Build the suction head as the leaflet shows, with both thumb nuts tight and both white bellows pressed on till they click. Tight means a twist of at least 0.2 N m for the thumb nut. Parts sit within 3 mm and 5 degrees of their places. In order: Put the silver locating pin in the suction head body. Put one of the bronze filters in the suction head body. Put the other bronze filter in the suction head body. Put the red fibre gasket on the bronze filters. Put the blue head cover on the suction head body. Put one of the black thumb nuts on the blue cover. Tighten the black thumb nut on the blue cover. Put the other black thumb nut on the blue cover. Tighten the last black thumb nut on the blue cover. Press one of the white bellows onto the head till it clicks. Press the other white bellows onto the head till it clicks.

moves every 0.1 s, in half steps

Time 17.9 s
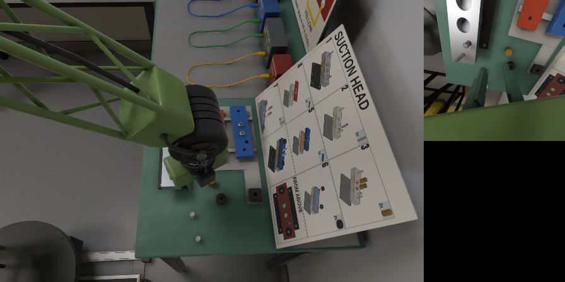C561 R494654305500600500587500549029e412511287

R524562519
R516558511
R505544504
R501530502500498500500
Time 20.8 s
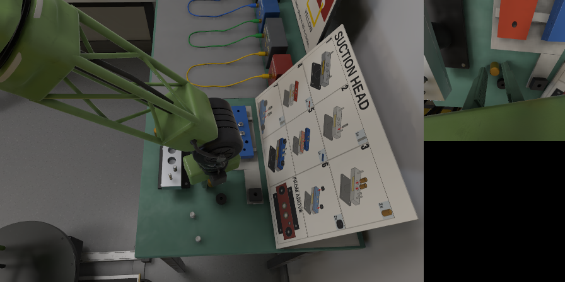C561 R501668311500600500593500537029e424520292

hold
hold
hold
hold
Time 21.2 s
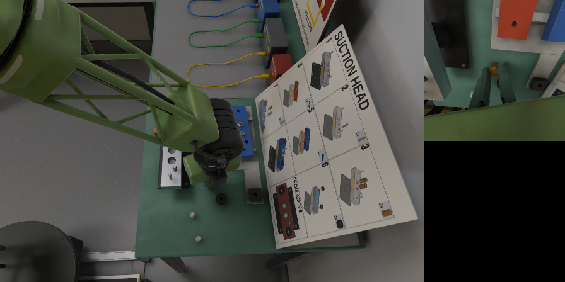C561 R501668311500600501593500537016e424520292

R500498500
R498482501
R492462503499502498500
R472436509499504498500
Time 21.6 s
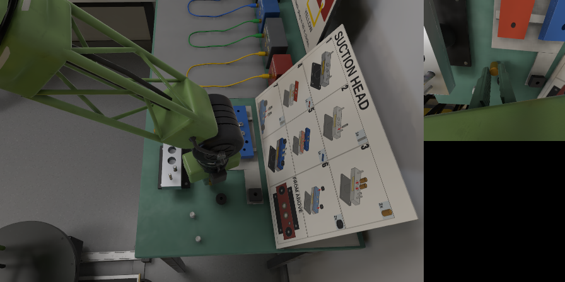C561 R500665311500600500593500537016e421518291

R452418516500506500500
R431414522500506500500
R421426528500506503500
R425460527500506503500
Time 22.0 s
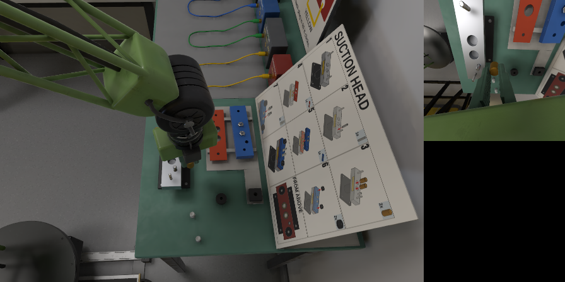C561 R486646316501600500595499532016e403506291

R440496520
R467520513500502500500
R486524505500502500500
R496518501
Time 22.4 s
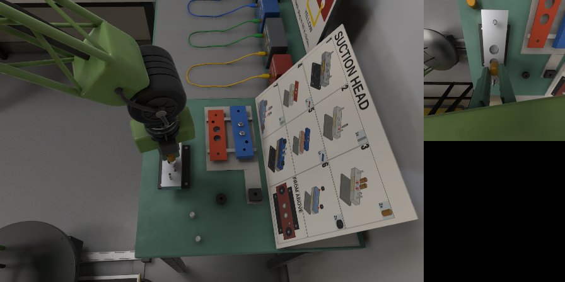C561 R478647319500600500595500530016e399504293

hold
hold
hold
R501504502501500502500
